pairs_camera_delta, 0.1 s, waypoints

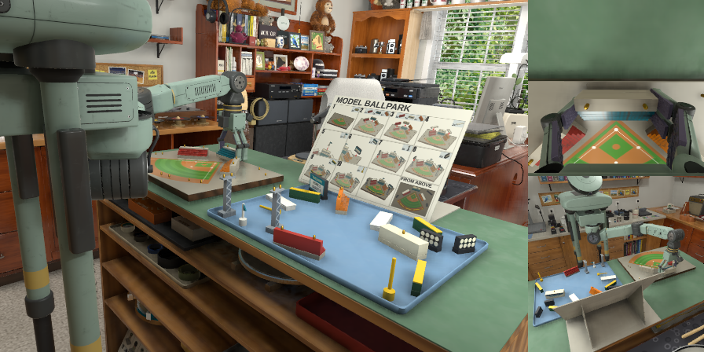R -113 -71 1351, -5 96 27, 67 24 -71, 100. Base. Camera 349, 5 -96 -27

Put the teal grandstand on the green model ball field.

position x=+0 y=+7 z=+2 rotation rx=+0.0 ry=+0.3 rz=+0.1 grip=-8 | base forward=+0 left=+0 turn_left=+0.0
